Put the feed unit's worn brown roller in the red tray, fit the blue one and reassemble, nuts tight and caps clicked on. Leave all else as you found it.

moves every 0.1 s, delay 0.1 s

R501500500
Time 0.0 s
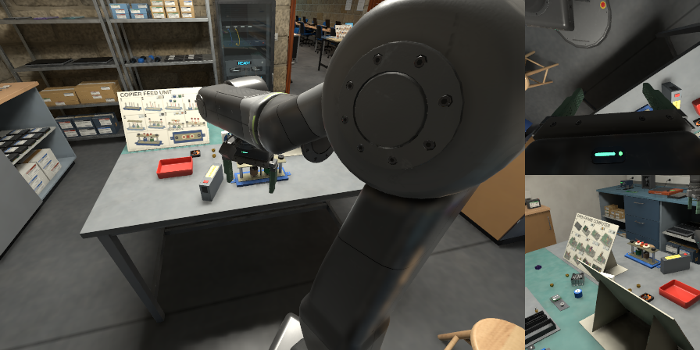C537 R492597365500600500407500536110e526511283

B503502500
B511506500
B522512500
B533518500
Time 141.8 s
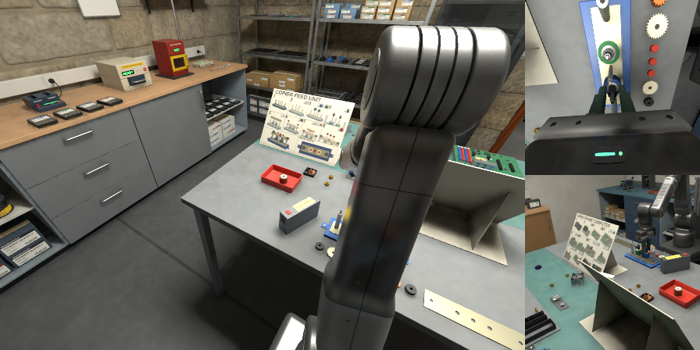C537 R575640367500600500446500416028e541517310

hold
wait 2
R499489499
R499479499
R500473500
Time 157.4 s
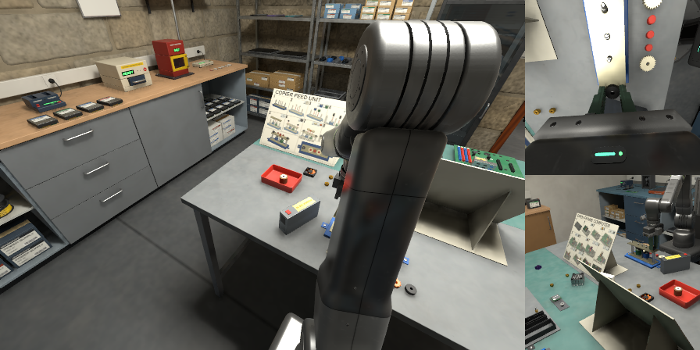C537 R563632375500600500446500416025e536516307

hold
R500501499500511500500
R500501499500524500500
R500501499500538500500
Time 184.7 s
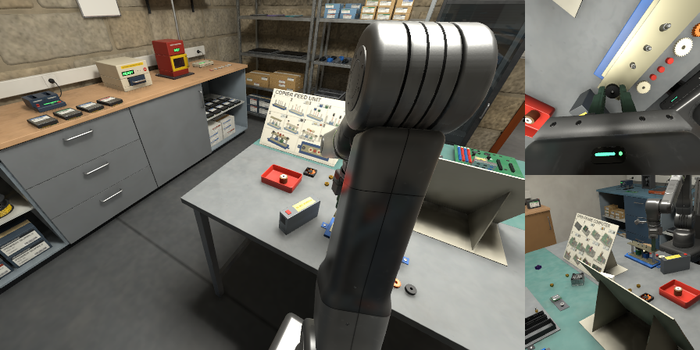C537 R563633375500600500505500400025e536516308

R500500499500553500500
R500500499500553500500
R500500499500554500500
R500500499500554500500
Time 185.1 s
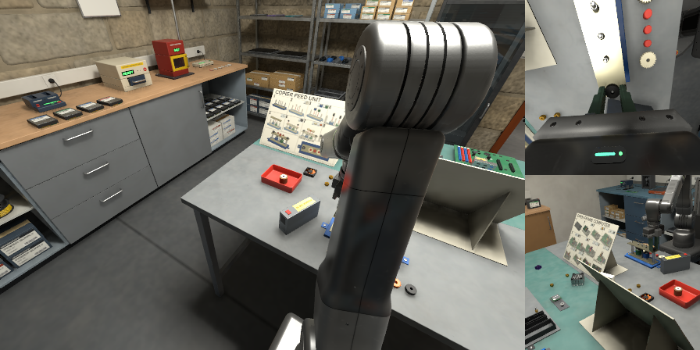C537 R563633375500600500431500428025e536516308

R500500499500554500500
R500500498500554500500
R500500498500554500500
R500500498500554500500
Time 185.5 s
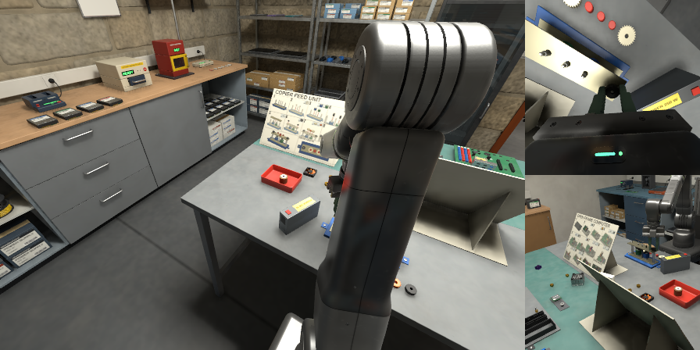C537 R563633375500600500400500502025e536516308

R500500498500554500500
R500500498500554500500
R500500499500554500500
R500500499500552500500
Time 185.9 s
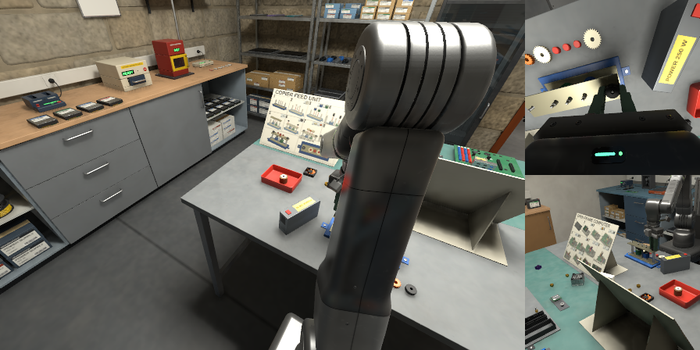C537 R563633375500600500433500574025e536516308

R500500499500542500500
R500500499500533500500
R500500499500529500500
R500500499500527500500
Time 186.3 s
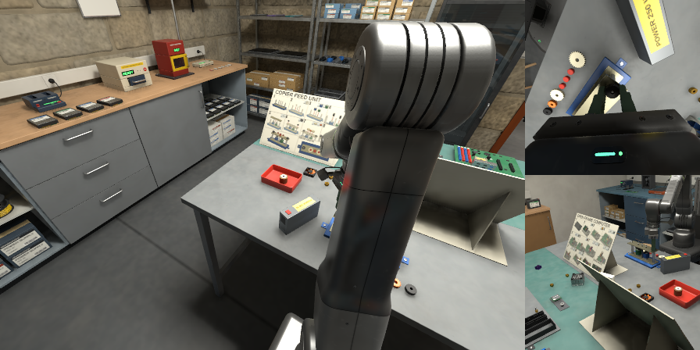C537 R563633375500600500487500599025e536516308

R500500499500527500500
R500500499500528500500
R500500499500528500500
R500500499500527500500
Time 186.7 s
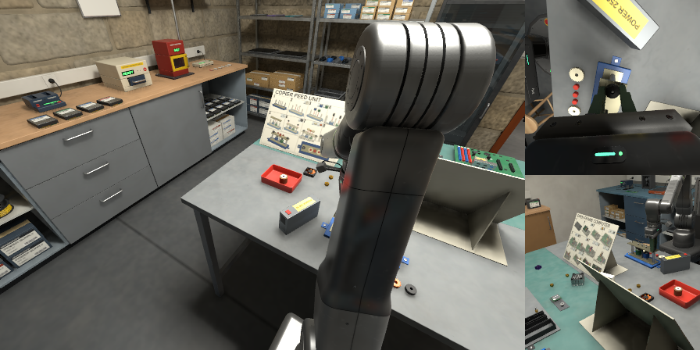C537 R563633375500600500528500596025e536516308

R500500499500521500500
R500500499500498500500
hold
hold
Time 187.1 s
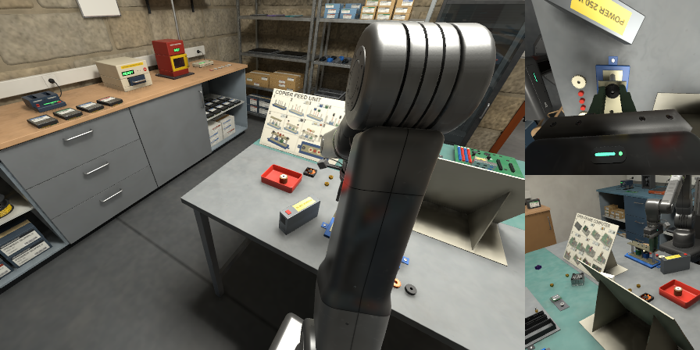C537 R563633375500600500541500591024e536516308

hold
hold
R500499499500508500500
R500499499500517500500
R500499499500522500500
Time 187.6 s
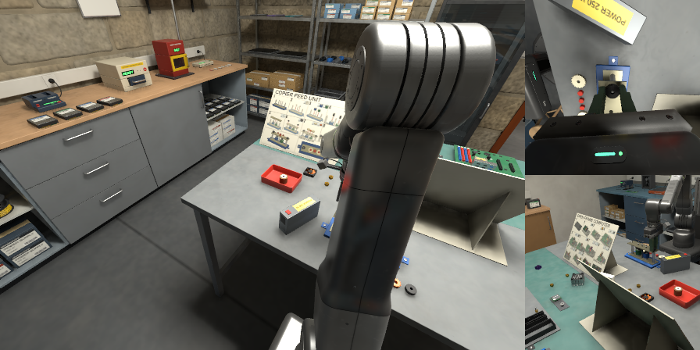C537 R563633375500600500545500590025e536516308

R500500499500521500500
R500500499500513500500
R500500499500506500500
hold
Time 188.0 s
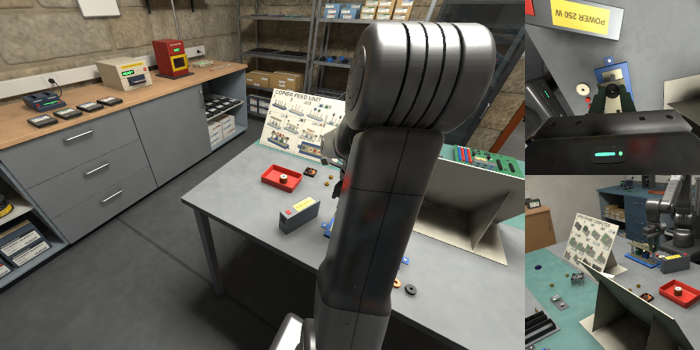C537 R563633375500600500566500575024e536516308

hold
R500499499500501500512
hold
hold
hold
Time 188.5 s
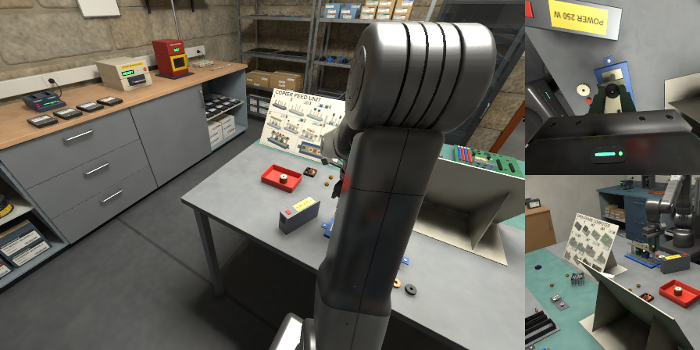C537 R563633375500600500567500574024e536516308

hold
hold
R500498500
R500491500
R501483498500498500500
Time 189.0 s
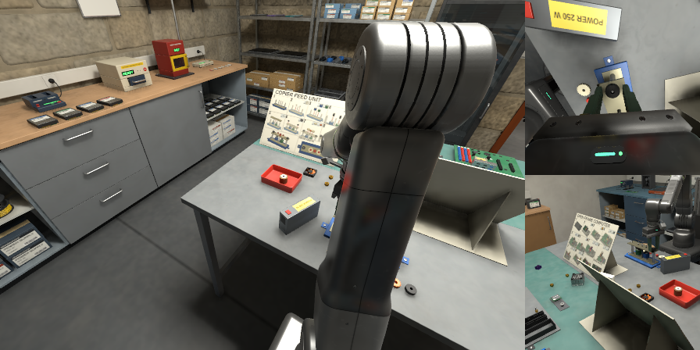C537 R563633375500600500567500574036e536516308

R507481489500488500500
R514484480500476500500
R521490470500464500500
R525496464500454500500
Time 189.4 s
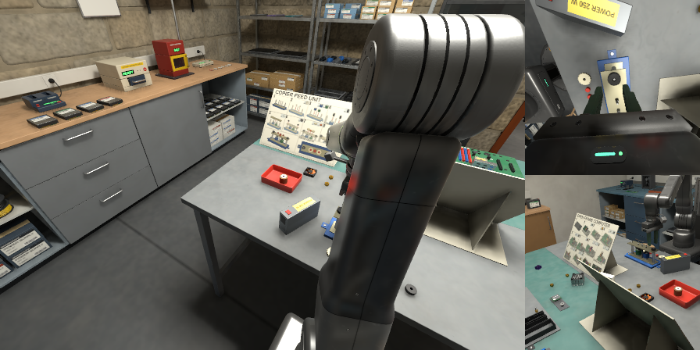C537 R566626371500600500553500585036e536514301

R526499463500449500500
R524499465500448500500
R523500467500448500500
R522500469500448500500
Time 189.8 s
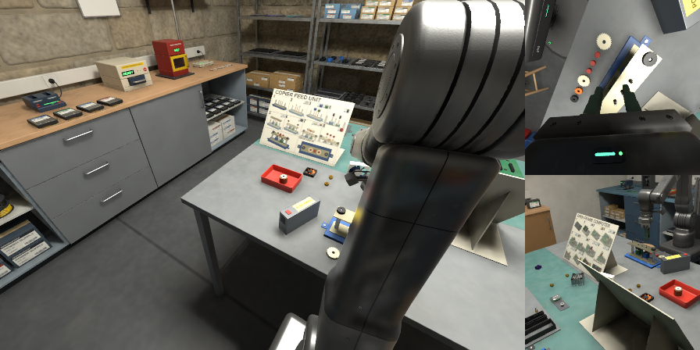C537 R577625355500600500482500598036e536512292

R522500470500449499500
R522499470500449499500
R521500469499448499500
R521501470499448499500
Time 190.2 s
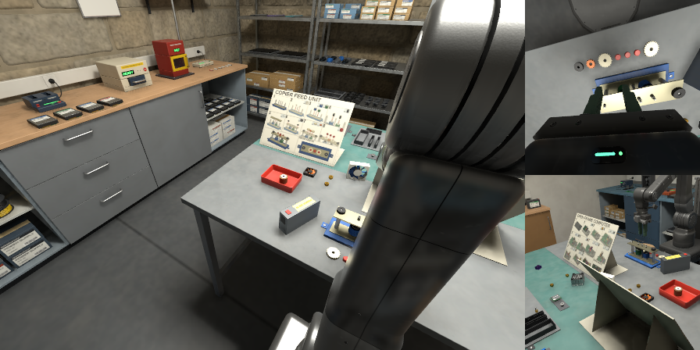C537 R586625342499600501418499557036e536512286

R521505471500448499500
R520512471500448500500
R517523476499448500500
R514533482499449499500
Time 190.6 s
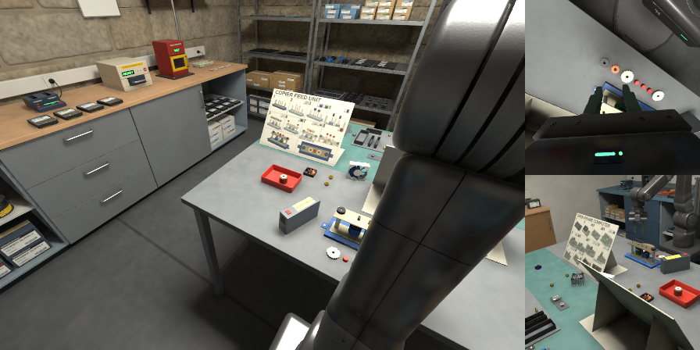C537 R595627329499600501402499482036e538512285

R509538488500455499500
R504536493500463499500
R501528497500473499500
R500519499500483499500
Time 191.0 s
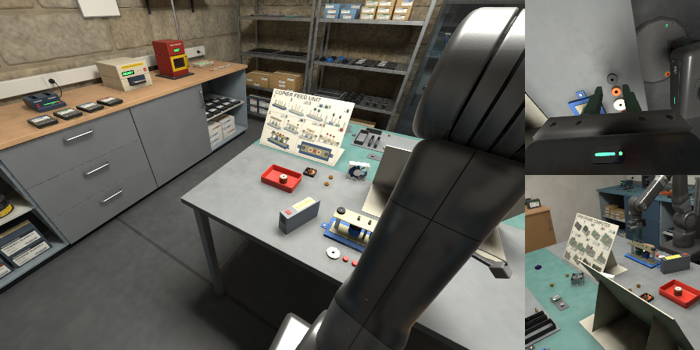C537 R600643323500600500435500424036e548514293

R500509500500492500500
hold
hold
hold
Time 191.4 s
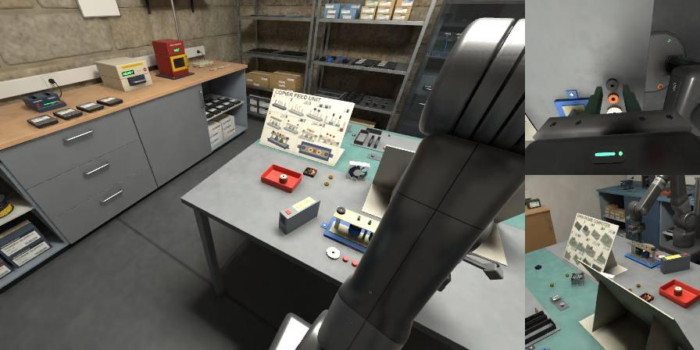C537 R600648323500600500448500415036e551515297

R499513500500501499500
R499524500500501499464
R500519500
R500508499
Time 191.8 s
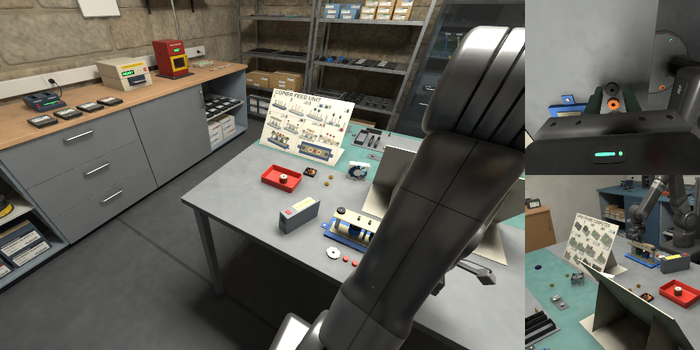C537 R600654323500600500447500415036e555517301

R499502499
hold
hold
R499488499
R499474499
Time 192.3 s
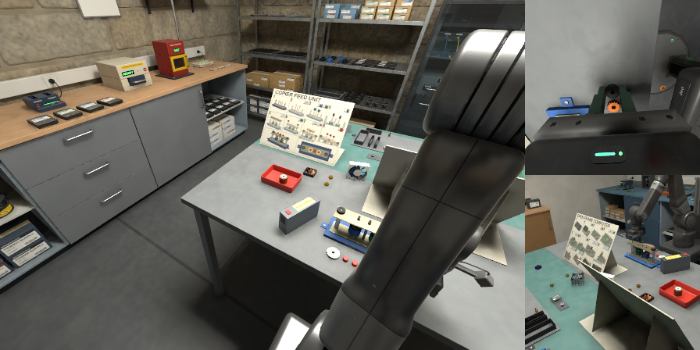C537 R600655323501600500447500415025e556518302

R499460501
R499452504
R500450511
R500455521
